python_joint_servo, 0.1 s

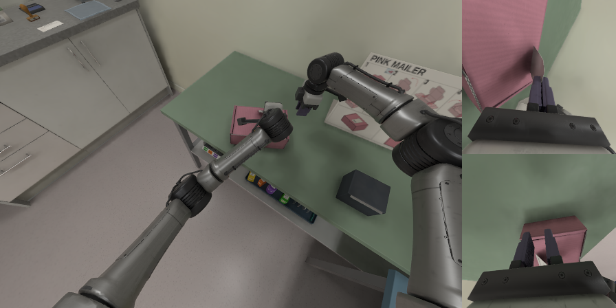R joints 92 32 -98 61 95 -85 -55, 673 -284 140, 0 0 -100, -99 12 0, 22. L joints 52 -14 -48 77 -7 -80 -44, 641 -143 159, 81 -10 -57, 57 -6 82, 0. Torso joints 254. Base. Head 0 62. Camera 224 0 605, 47 0 -88, 0 -100 0
right.servo_j([1.607, 0.565, -1.709, 1.058, 1.658, -1.484, -0.966])
right.gripper.move(0.022)
left.servo_j([0.905, -0.236, -0.842, 1.335, -0.127, -1.401, -0.774])
left.gripper.move(0.000)
torso.move(0.254)
base.move(0.000, 0.000, 0.000)
head.move(0.002, 1.081)

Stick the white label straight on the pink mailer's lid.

right.servo_j([1.607, 0.565, -1.709, 1.060, 1.657, -1.484, -0.965])
left.servo_j([0.879, -0.228, -0.856, 1.346, -0.140, -1.390, -0.763])
left.gripper.move(0.003)
head.move(0.005, 1.080)
